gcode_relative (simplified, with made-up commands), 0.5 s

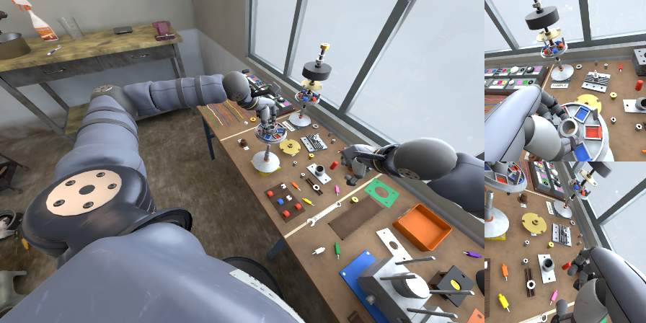R 521 -49 974, 0 0 -100, 91 42 0, 25, tips 16 19 106, 16 75 108, 6 43 74, -10 40 66, -22 39 59. L 559 230 991, 4 -35 -93, -100 -8 -1, 13, tips 16 -27 124, 15 -65 125, 7 -45 62, -10 -43 56, -22 -42 51. Base. Head 35 52. Camera 111 44 1385, 50 36 -79, 58 -81 0

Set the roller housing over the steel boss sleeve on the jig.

T1 G91 G1 X0.0 Y0.0 Z0.0 A0.0 B0.0 C0.0 S25.5
T2 G91 G1 X-13.8 Y-7.2 Z-65.7 A0.0 B0.0 C0.0 S0.0
